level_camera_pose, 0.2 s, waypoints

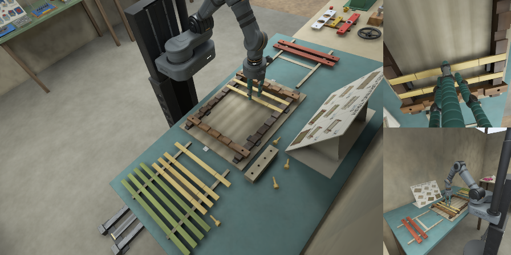R 161 827 809, 0 100 -1, -97 0 24, 40. Base. Camera 869, -15 78 61, 98 18 0
R540707452500600499403500524040 B500500500

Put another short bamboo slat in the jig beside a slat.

R538703449500600500403500524043
